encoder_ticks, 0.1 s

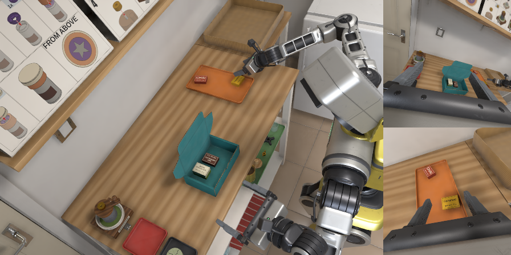R joints 96 74 -108 109 -138 50 68, 544 -387 107, 74 -15 -66, -19 -98 0, 77. L joints -1 58 77 137 -79 89 22, 294 363 393, 93 -30 -23, -27 -95 16, 110. Torso joints 429. Base. Camera 134 677 1203, 36 -49 -79, -90 -40 -16
3142,2891,816,3294,478,2618,2820,77,2040,2710,2930,3610,1148,3062,2296,110,429,0,0,2048

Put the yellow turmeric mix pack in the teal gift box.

3138,2860,771,3257,440,2581,2869,77,2041,2715,2928,3608,1148,3061,2298,110,428,0,0,2048
